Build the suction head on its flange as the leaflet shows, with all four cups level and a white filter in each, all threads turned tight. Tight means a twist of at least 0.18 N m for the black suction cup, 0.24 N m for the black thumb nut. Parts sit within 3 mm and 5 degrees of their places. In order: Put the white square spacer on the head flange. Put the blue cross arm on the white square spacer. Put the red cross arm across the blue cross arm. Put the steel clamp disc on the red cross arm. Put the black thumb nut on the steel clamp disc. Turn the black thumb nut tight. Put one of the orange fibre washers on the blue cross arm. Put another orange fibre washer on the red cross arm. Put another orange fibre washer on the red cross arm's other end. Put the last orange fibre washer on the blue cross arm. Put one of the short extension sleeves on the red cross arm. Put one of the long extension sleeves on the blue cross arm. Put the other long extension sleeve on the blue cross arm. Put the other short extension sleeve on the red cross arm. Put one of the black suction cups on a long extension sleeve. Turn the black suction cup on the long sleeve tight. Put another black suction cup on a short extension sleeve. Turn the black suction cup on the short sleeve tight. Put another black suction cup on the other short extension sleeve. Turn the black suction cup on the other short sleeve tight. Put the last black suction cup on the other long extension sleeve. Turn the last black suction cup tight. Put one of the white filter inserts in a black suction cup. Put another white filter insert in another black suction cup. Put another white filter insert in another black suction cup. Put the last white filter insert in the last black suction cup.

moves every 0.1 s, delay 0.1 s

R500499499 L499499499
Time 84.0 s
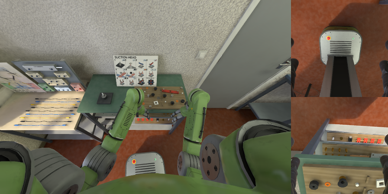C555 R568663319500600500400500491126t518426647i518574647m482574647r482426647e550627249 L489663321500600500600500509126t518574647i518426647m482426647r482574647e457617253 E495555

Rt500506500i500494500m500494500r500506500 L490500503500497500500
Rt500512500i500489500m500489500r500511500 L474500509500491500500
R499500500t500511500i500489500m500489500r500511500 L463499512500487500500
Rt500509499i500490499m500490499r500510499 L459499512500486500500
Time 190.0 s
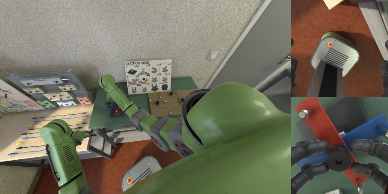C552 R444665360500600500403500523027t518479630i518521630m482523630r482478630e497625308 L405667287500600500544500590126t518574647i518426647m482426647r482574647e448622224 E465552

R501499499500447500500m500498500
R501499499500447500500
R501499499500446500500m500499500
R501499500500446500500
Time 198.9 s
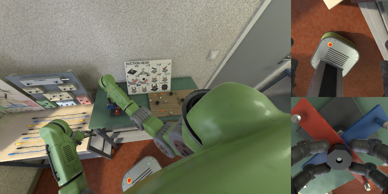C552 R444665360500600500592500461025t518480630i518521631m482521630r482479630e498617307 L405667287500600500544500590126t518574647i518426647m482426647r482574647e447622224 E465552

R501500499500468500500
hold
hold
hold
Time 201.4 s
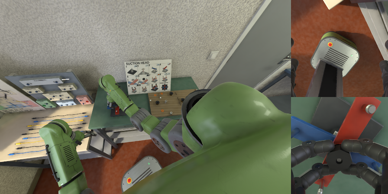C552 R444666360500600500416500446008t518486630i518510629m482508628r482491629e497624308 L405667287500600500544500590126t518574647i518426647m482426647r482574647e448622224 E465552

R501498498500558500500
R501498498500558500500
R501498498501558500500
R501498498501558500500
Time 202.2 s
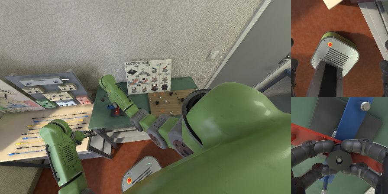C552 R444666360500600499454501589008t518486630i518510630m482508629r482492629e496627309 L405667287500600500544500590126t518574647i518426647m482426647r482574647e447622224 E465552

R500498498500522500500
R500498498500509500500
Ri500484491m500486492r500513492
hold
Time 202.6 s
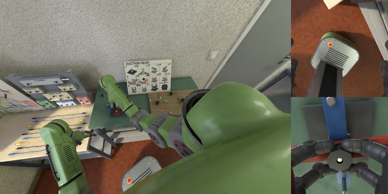C552 R444666360500600500492500600008t518487630i518511630m482509629r482492629e496627309 L405667287500600500544500590126t518574647i518426647m482426647r482574647e447622224 E465552

hold
R500498499500498500500t500509495i500486492m500488493r500511493
R500498499500497500500t500503498i500495496m500497497r500502497
R500498499500497500500t500495500i500506500m500508501r500491501
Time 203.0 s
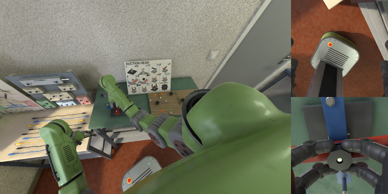C552 R444666360500600500492500600008t518487630i518511630m482509629r482492630e496627309 L405667287500600500544500590126t518574647i518426647m482426647r482574647e447622224 E465552

R500499499501496500500t500493500i500509500m500511501r500488501
R500499499501494500500t500493500i500509500m500512501r500488501
R500499499500489499500i500508500m500511501
R500499499500474499500t500499500i500503500m500504500r500497500
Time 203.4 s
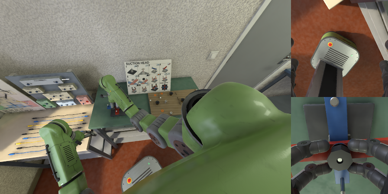C552 R444666360500600500485500599024t518480630i518520630m482520630r482480630e496627309 L405667287500600500544500590126t518574647i518426647m482426647r482574647e447622224 E465552

R501499499500457500500i500500501m500500501r500500501
R502500499500448500500i500499500m500498500r500501500
R502499499500447500500i500499500
R501499499500446500500
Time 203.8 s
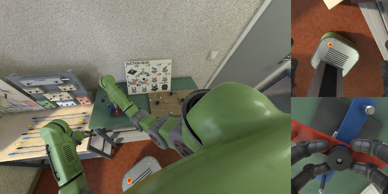C552 R444666360500600500431500573026t518479630i518521631m482521631r482479631e496627309 L405667287500600500544500590126t518574647i518426647m482426647r482574647e447622224 E465552

R500499499500447500500
R501500499500446500500
R501499499500446500500
R501499500500447500500
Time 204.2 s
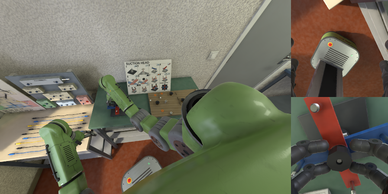C552 R444666360500600500400500504026t518479630i518521631m482521631r482479631e497626308 L405667287500600500544500590126t518574647i518426647m482426647r482574647e447622224 E465552

R501499500500447500500
R501499499500447500500
R501499499500446500500
R501499499501446500500
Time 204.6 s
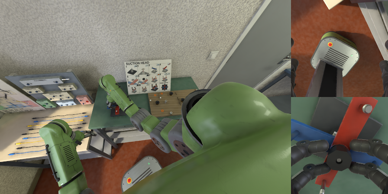C552 R444666360500600500425500434026t518479630i518521631m482521631r482479631e497624308 L405667287500600500544500590126t518574647i518426647m482426647r482574647e447622224 E465552

R501499499500447500500
R501500499500447500500
R501499500500447500500
R501500499500446500500
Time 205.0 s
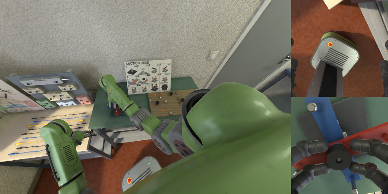C552 R444666360500600500492500400026t518479630i518521631m482521631r482479631e497622308 L405667287500600500544500590126t518574647i518426647m482426647r482574647e447622224 E465552

R501499499501446500500
R501499499501447500500
R501499499500447500500
R500499499500447500500
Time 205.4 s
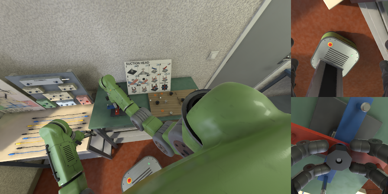C552 R444666360500600500564500423026t518479630i518521631m482521631r482479631e498620307 L405667287500600500544500590126t518574647i518426647m482426647r482574647e447622224 E465552

R501499499500446500500
R501499499500446500500
R501499500500450500500
R501500499500468500500
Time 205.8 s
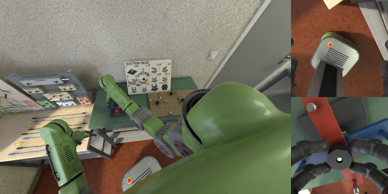C552 R444665360500600500599500489026t518479630i518521631m482521631r482479631e498617307 L405667287500600500544500590126t518574647i518426647m482426647r482574647e447622224 E465552

R501499499
hold
hold
hold
R501499499500501500500t500502500i500497500m500497500r500503500
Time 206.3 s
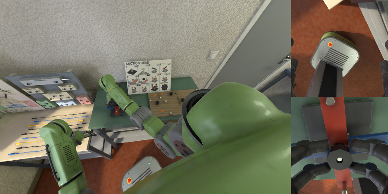C552 R444666360500600500600500508026t518479630i518521631m482521631r482479631e498616307 L405667287500600500544500590126t518574647i518426647m482426647r482574647e447622224 E465552

R501499499500502500500t500504500i500495500m500495500r500505500
R501499499500503500500t500504500i500495500m500495500r500505500
R500499500500503500500t500503500i500495500m500495500r500505500
R500499500500503501500t500503500i500495500m500495500r500505500
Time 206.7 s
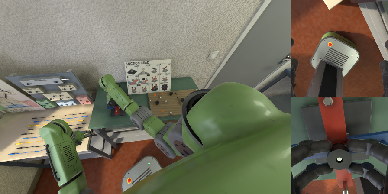C552 R444665360500600500600500505018t518483630i518517631m482516631r482484631e498616307 L405667287500600500544500590126t518574647i518426647m482426647r482574647e447622224 E465552

R501500499500506501500t500498500i500501500m500495500r500505500
R501500499500525500500m500494500r500505500
R501500499500545500500m500494499r500506499
R501500499500555500500m500494499r500506499
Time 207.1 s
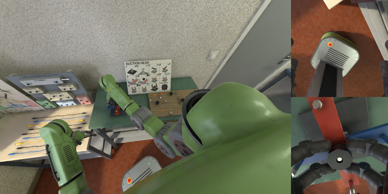C552 R444665360500600500598500480019t518482630i518517631m482512631r482489631e498617307 L405667287500600500544500590126t518574647i518426647m482426647r482574647e447622224 E465552

R501500500500557500500m500500499r500505500
R501499502500558500500t500502500i500498499m500499499r500501500
R502499502500558500500t500507498i500493497m500494497r500504497
R503499501500558500500t500510496i500487493m500488493r500509493
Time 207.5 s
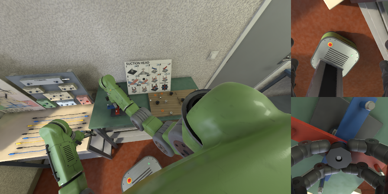C552 R444666360500600500553500415019t518482631i518517631m482509630r482494630e498620307 L405667287500600500544500590126t518574647i518426647m482426647r482574647e448622225 E465552

R503499500500559500500t500511494i500484491m500486491r500513491
R503499500500559500500
R503498499500559500500t500511494i500485492m500487492r500514491
R503498499500558500500t500511495
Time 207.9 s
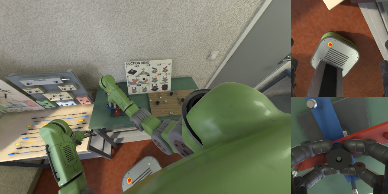C552 R444666360500600500473500404014t518485630i518514630m482506629r482494629e498622307 L406667286500600500544500590126t518574647i518426647m482426647r482574647e448622224 E465552

R503498498500556500500
R503498497500545501500
R502498497500534501500
R502498497500527501500
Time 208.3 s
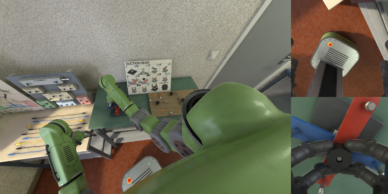C552 R444666360500600500417500444013t518485630i518514630m482505629r482494629e497624307 L406667286500600500544500590126t518574647i518426647m482426647r482574647e448622223 E465552

R502498496500525500500
R502498496500525500500
R501498496500526500500
R501498496500526501500
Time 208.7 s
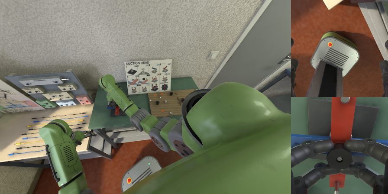C552 R444666360501600500403501478013t518485630i518514630m482506629r482495629e497624308 L406667286500600500544500590126t518574647i518426647m482426647r482574647e448622223 E465552

R501498496500525501500
R501498496500525501500
R500498496500526500500
R500498496500526500500
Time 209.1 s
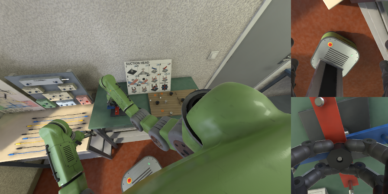C552 R444666360500600500401500513013t518485630i518514630m482506629r482495629e497625308 L405667286500600500544500590126t518574647i518426647m482426647r482574647e448622223 E465552

R500498496501525500500
R500498496501525500500
R499498496500526500500
R499498496500526501500
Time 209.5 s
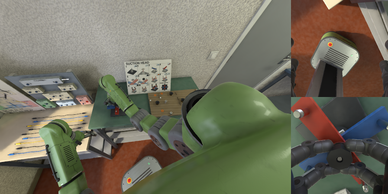C552 R444666360501600500412500547013t518485630i518514630m482506629r482495629e496626308 L405667286500600500544500590126t518574647i518426647m482426647r482574647e447622224 E465552

R499498497500525501500
R499498497500520500500
R499498497501514500500
R500498497501510500500t500512494i500485492m500485492r500513491
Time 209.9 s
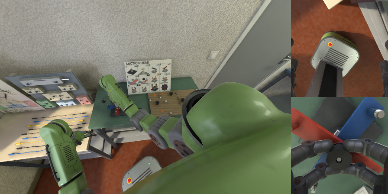C552 R444666360500600500430501571010t518485630i518512629m482506629r482496629e496626308 L405667286500600500544500590126t518574647i518426647m482426647r482574647e447622224 E465552

R500498497500509500500
R500498497500509500500
R500498497500510501500
R499498497500510501500
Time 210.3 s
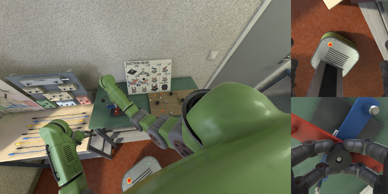C552 R444666360500600500438500579009t518486631i518512630m482506630r482496630e496626308 L405667287500600500544500590126t518574647i518426647m482426647r482574647e447622224 E465552

R500499499500497500500
hold
Ri500485491m500484491r500515490
hold
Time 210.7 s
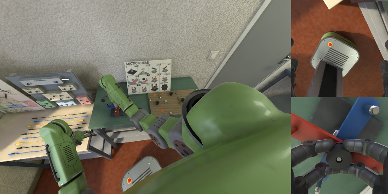C552 R444666361500600500438500578009t519487631i518512630m482505630r482496630e496626309 L405667287500600500544500590126t518574647i518426647m482426647r482574647e447622224 E465552

hold
Rt500510494i500486492m500487492r500513491
Rt500503497i500495496m500498496r500502496
Rt500495501i500505500m500511500r500489500
Rt500493501i500508500m500515501r500484501
Rt500493502i500509501m500516502r500483502
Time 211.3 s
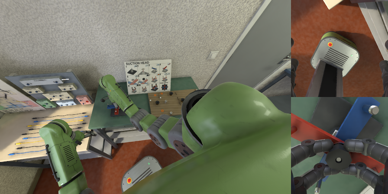C552 R444666361500600500438500578014t519484631i518514630m482510629r482492629e496626309 L405667287500600500544500590126t518574647i518426647m482426647r482574647e447622224 E465552

Rt499494501i500508501m500511501r500486501
Rt499499499i500502500m500504500r500495500
R502499499m500499500r500501500
R502494499m500498500
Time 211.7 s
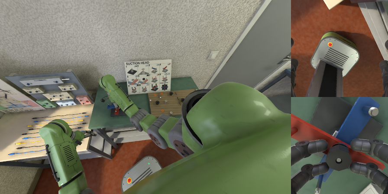C552 R444666361500600500438500578028t518478631i518522631m482522630r482477631e496626309 L405667287500600500544500590126t518574647i518426647m482426647r482574647e448622224 E465552

R501485499i500499500
R506479499500497500500
R515478499500494500500
R529483499500489500500t500499500i500501500m500501500r500499500
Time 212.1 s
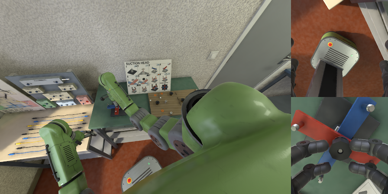C552 R446660360500600500435500576026t518479631i518521630m482520630r482479631e496625309 L405667287500600500544500590126t518574647i518426647m482426647r482574647e448622224 E465552

R541490499500485500500
R549497498500482500500
R551502499499480499500m500501500
R551505499499480499500
